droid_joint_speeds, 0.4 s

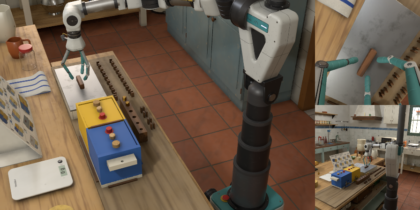R joints 68 68 -71 50 -96 83 -10, 536 -636 111, 0 0 -100, -99 15 0, 54, tips 0 -34 200, 29 17 200, -29 17 200. Torso joints 423. Base. Camera 1084 1137 1212, -39 -72 -57, -87 48 -2

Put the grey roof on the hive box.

[-0.02, -0.01, 0.00, -0.01, 0.01, -0.01, -0.01, 0.69, 0.000, 0.000, 0.000, 0.000, 0.000, 0.000, 0.000, 0.000, 0.000, 0.000, 0.000, 0.000, 0.000]
